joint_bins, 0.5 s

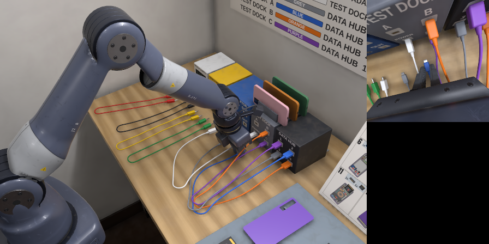R joints 22 54 78 1 33 -4, 584 -205 15, 24 -8 -97, -32 -95 0, 13. Torso joints 488. Camera -18 -600 771, 53 54 -66, 65 -75 -9

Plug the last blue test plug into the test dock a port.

128 122 129 128 132 129 0 128
